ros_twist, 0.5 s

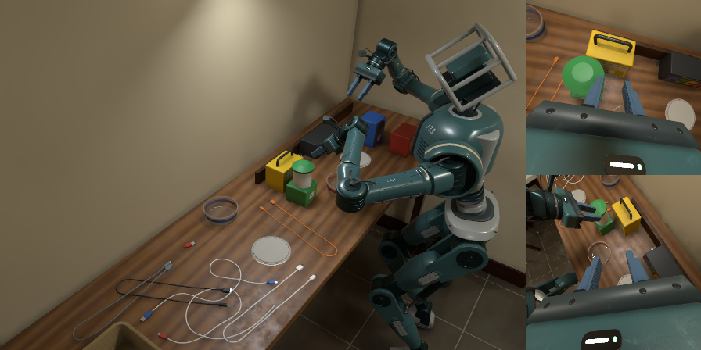R 407 -153 341, 38 55 -74, 83 -56 0, 44. L 489 64 195, 66 -20 -72, -29 -96 0, 34. Base. Camera 195 1452 1087, 28 -76 -58, -94 -35 0

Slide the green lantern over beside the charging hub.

right_twist: {linear: {x: 0.000, y: 0.000, z: 0.000}, angular: {x: 0.00, y: 0.00, z: 0.00}}
right_gripper: {position: 0.044}
left_twist: {linear: {x: -0.046, y: 0.084, z: -0.022}, angular: {x: -0.04, y: -0.12, z: 0.24}}
left_gripper: {position: 0.101}
cmd_vel: {linear: {x: 0.000, y: 0.000}, angular: {z: 0.000}}
